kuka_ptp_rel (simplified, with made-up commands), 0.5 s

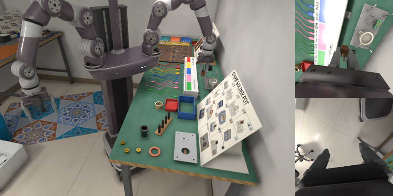R joints 60 13 38 96 0 33 -60, 238 -499 940, 0 0 -100, 0 100 0, 94. L joints 52 16 33 102 2 29 -88, 278 457 931, 1 -1 -100, 57 82 -1, 23. Torso joints 722. Base. Camera 1022 -396 1482, -70 40 -58, 50 87 0

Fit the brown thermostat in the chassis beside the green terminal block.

L: PTP_REL {A1 12.24, A2 14.11, A3 -6.57, A4 -17.38, A5 0.41, A6 10.26, A7 -16.62}
L: GRIP(20.6)
